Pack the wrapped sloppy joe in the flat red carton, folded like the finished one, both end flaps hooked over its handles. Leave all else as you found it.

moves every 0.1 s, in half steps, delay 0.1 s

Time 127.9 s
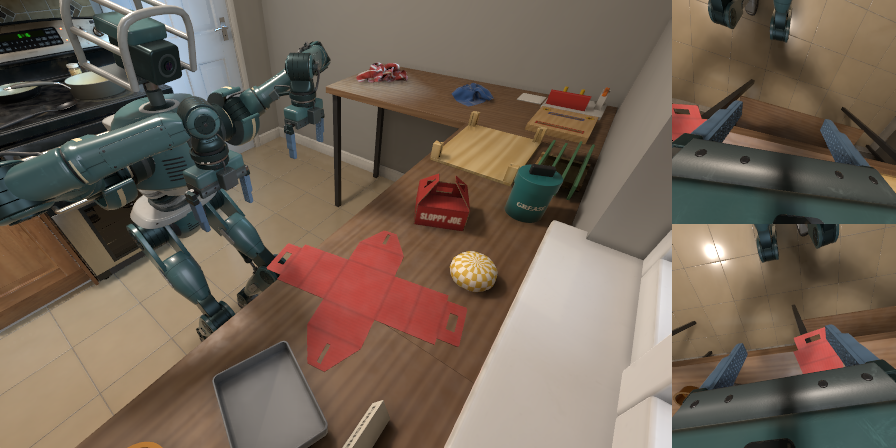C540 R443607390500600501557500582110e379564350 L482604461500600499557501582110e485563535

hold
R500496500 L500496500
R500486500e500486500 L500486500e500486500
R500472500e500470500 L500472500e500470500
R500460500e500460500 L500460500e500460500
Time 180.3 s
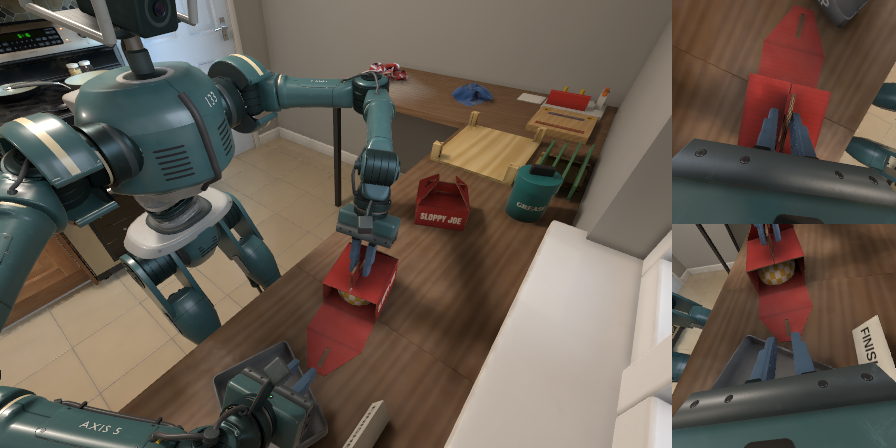C540 R490628314536557574590500456022e397580286 L515621359486595472410500544014e524563449

R499500498500498500500 L499500498500500500495
R500500500 L500500500500500500497
L500500500500500500497
L500500500500500500497
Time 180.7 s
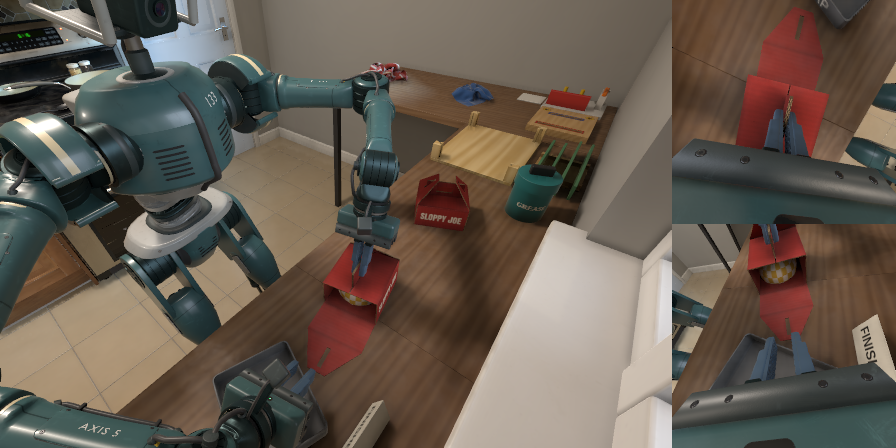C540 R490628313535557574590500457022e397580286 L515621358486595472410500544004e524563449

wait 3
L500500500500500500504
L500498500
L500490500
R503500501 L500480500
L500464500
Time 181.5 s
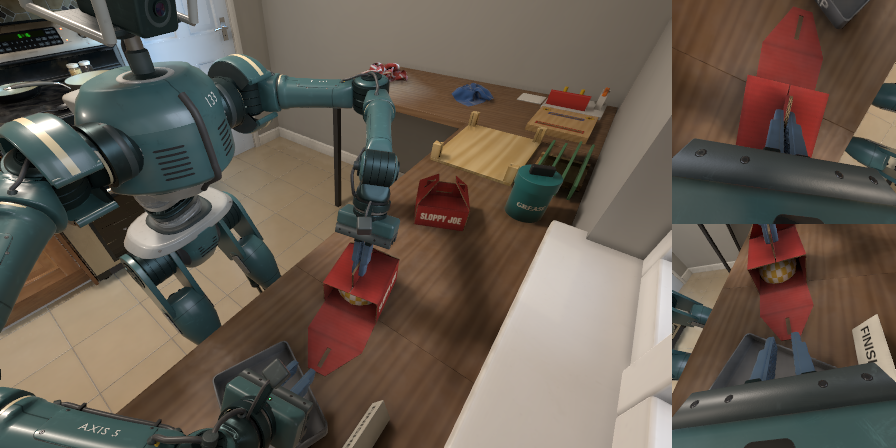C540 R490628313535557574590500457022e397580286 L515621358486595472410500544003e524562449

R500500500 L500450500
R497500499 L500440500
L500438500
L500442500
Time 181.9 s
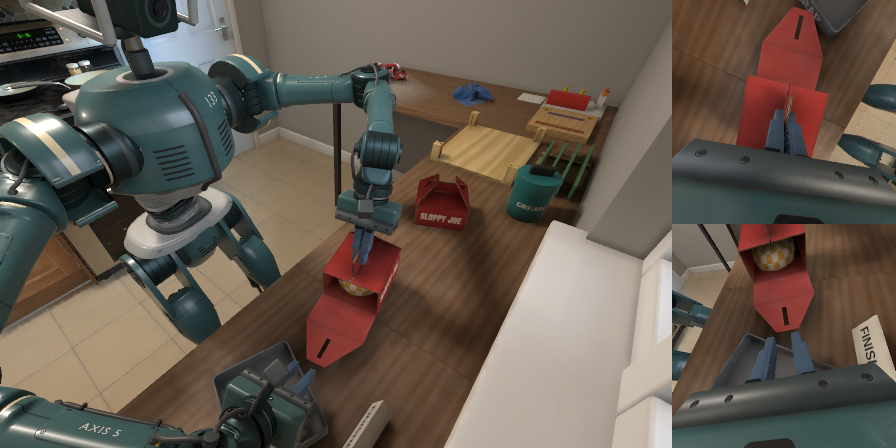C540 R490628313535557574590500457022e397580286 L515611358486595472410500544003e524558449

L502448499
L500460500e496474495
L500476500
L500488500
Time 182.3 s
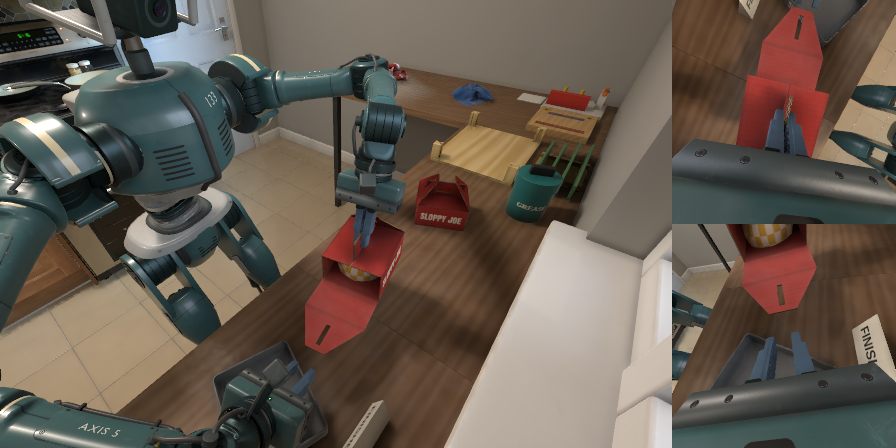C540 R490628313535557574590500457022e397580286 L515599358486595472410500544003e523552449

hold
hold
L500500500502500499500
hold
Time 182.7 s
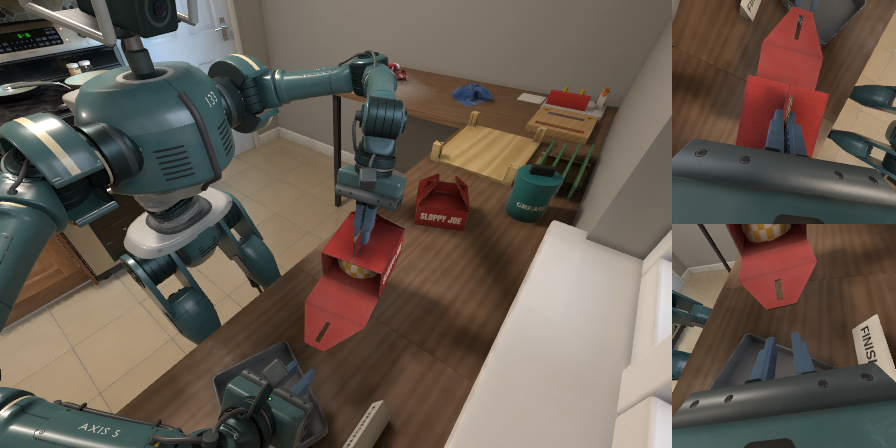C540 R490628313535557574590500457022e397580286 L515599358486595472410500544003e523552449

hold
R507500508
R512500519 L500500500
R521500533 L500510500
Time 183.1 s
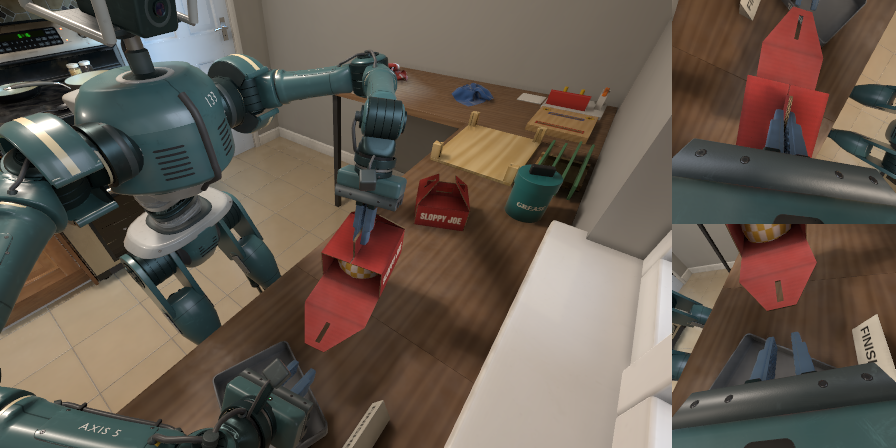C540 R491628315535557574590500457022e398581286 L515599358486595473410500544003e523552448

R528498542 L500522500
R527496540502500499500 L500538500
R518492530503500497500 L498552501
R512488524505500496500 L498560501
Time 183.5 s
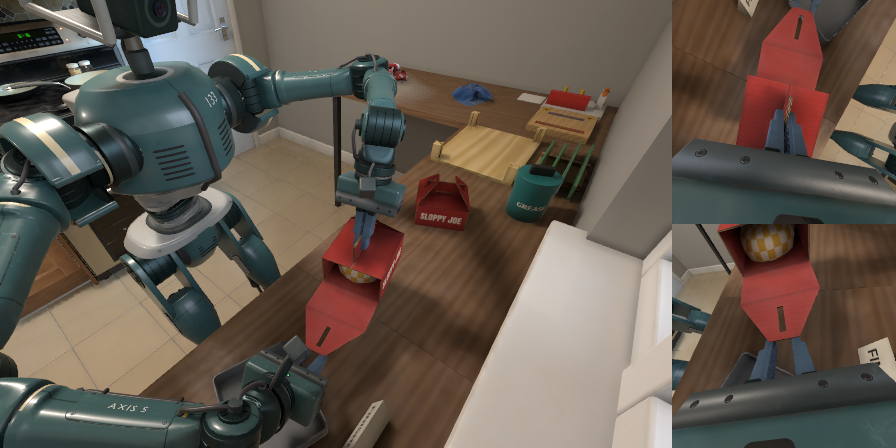C540 R495627322535557574590500457022e402581287 L515604358487595473410500544003e523554448

R510486518505500496500 L498558501
R512480524506500498500 L500554500
R515470529506502498500 L500546500500500500500
R520462536505500496500 L500532500
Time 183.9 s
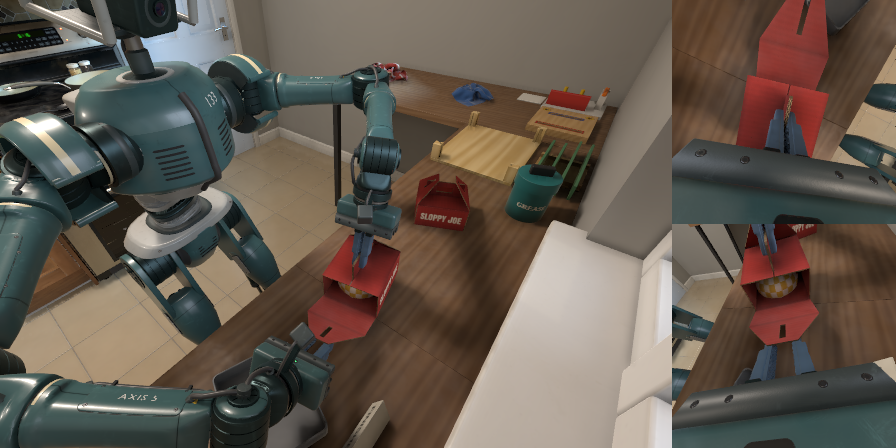C540 R498623327537553577590500457022e403582288 L515618358486595472410500544003e524561449

R522460543505500496500 L501518502
R524464549e521486502 L501508502
R525470553e524484503
R528478556e531490507
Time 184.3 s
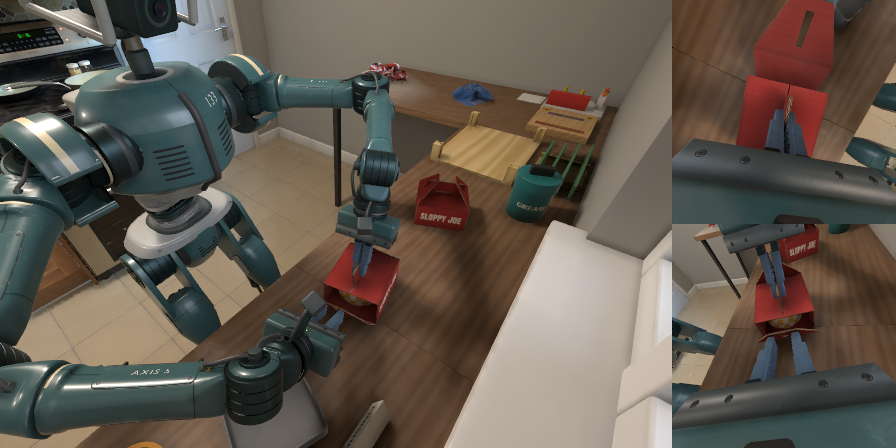C540 R503615337538550578590500456022e408579288 L515621358487595472410500544003e524563449

R527486554e532496509
R527492552e533498511
R524498549e531500511
R518504538e524500509
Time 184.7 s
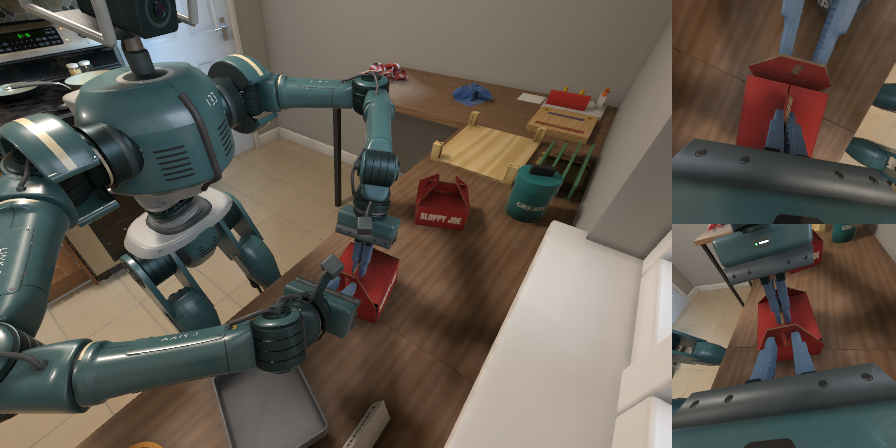C540 R509613349538550578590500457022e415578290 L515621358487595472410500544003e524563449

R515510529
R511510522
R507510515
R505508509
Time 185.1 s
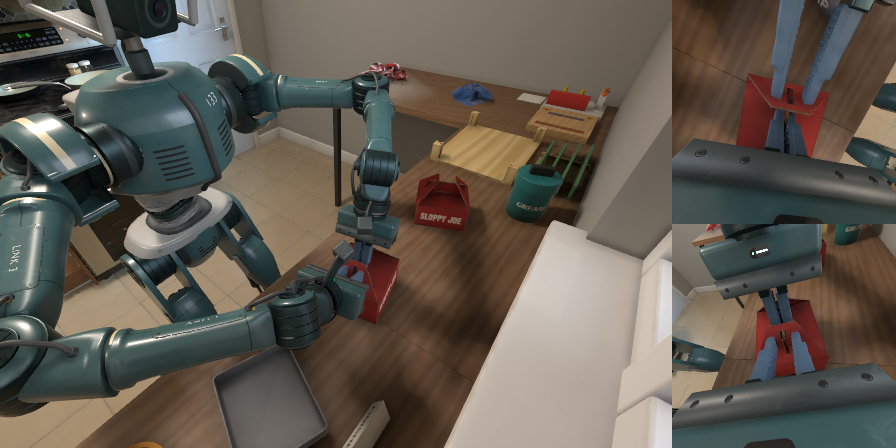C540 R511614354538550578590500456022e418579292 L515621358486595472410500544003e524563449

R504506507
R501504504
hold
hold
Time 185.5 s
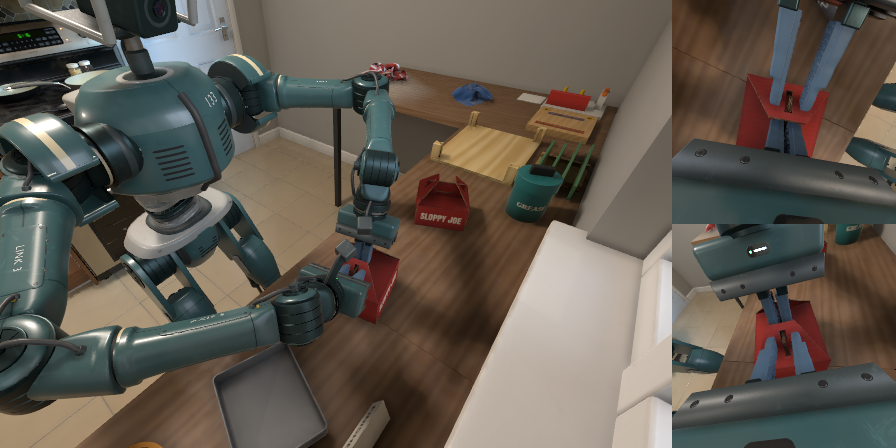C540 R512615356538550578590500456021e419580292 L515621358486595472410500544003e524563449

R497498497 L499502498502500499513
R495492489 L499502498502500499521
R489480478 L500500500
R480468471500500500513 L501498502500500500500
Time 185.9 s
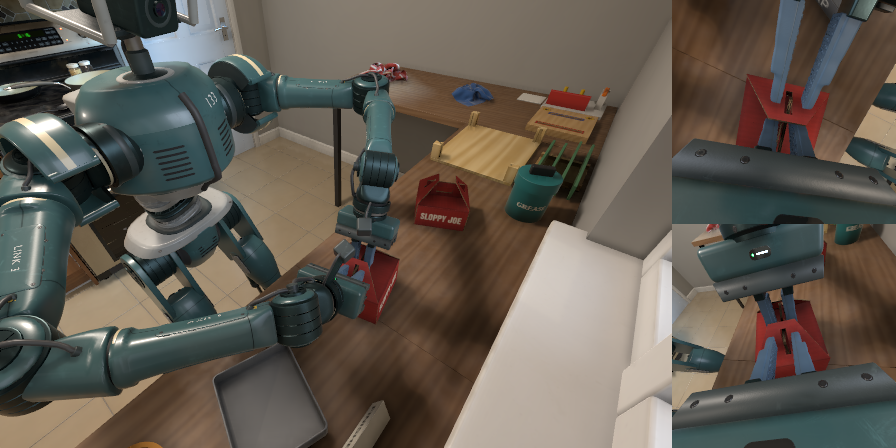C540 R511613354538550578590500456022e417579291 L515622358487595472410500544024e524563448

R468454466 L501490504
R460444466500500500526 L504480505
R452436467 L505464511
R449434470500500500521 L507450517500500500504
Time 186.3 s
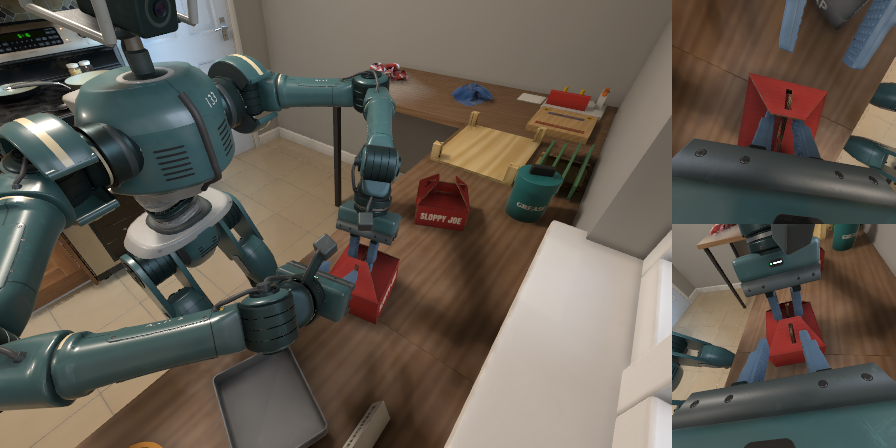C540 R502602346538550578590500456052e408573287 L516617360487595472410500544024e524561450

R452440473 L507442523
R459448477502498499506 L505442530500500500518
R474468485 L502444546e499470544
R489484493 L498446561500500500523e498472559
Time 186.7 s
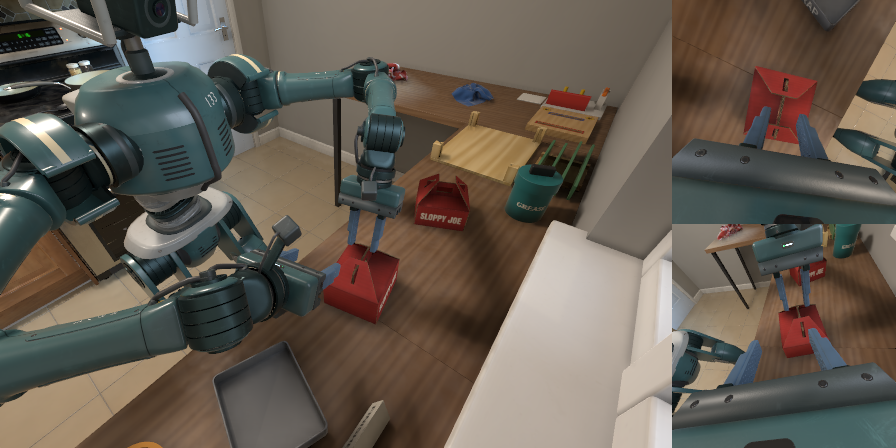C540 R494591341538550578590500457066e399569285 L517604367487595472410500544044e524555457

L497448570e495478564
L496452568503500501514e492480563
L495464552
L496476533
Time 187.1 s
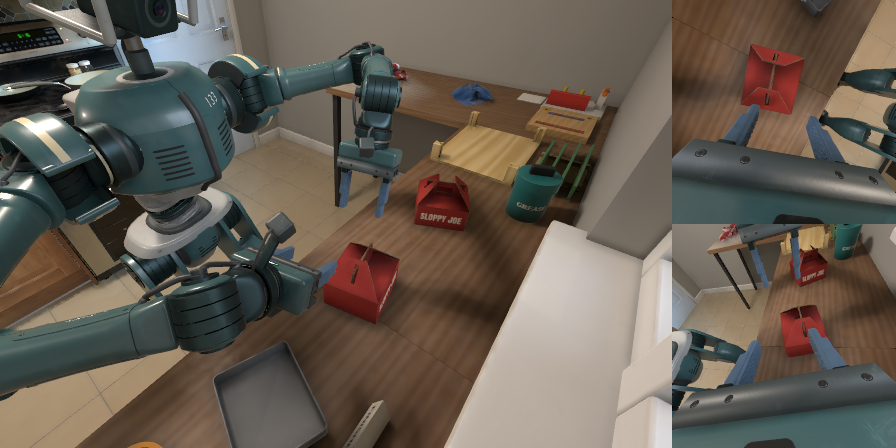C540 R494590341538550578590500457066e399569285 L516594380487595472410500544066e523551470

R500502500 L498490515
hold
L500500500500500500500
hold
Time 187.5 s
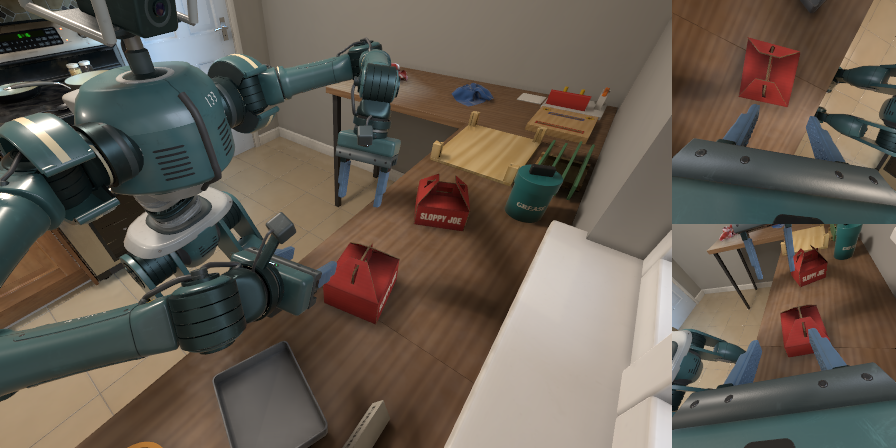C540 R494590341537550578590500457066e399569285 L516593382486595472410500544066e522550472

hold
hold
hold
hold
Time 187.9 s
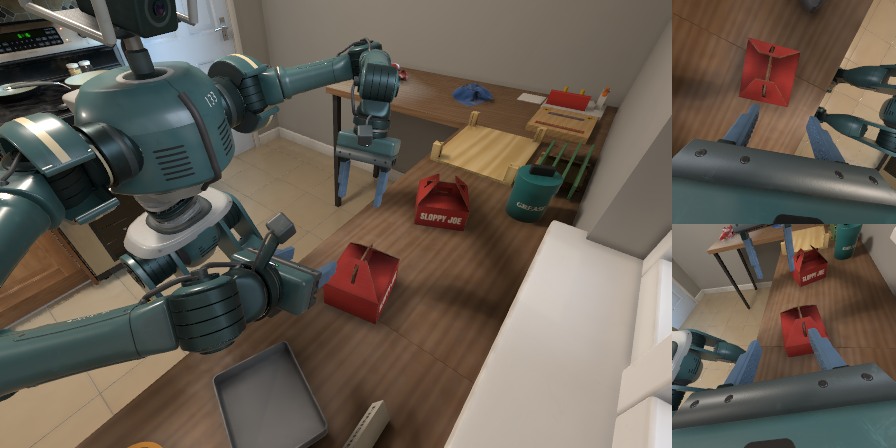C540 R494590341537550578590500457066e399569285 L516593382486595472410500544066e522550472

hold
hold
hold
hold
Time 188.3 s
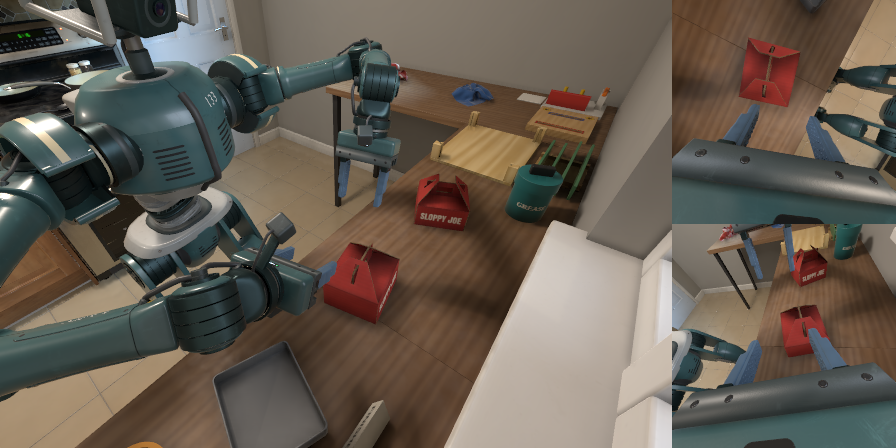C540 R494590341537550578590500457066e399569285 L516593382486595472410500544066e522550472

done
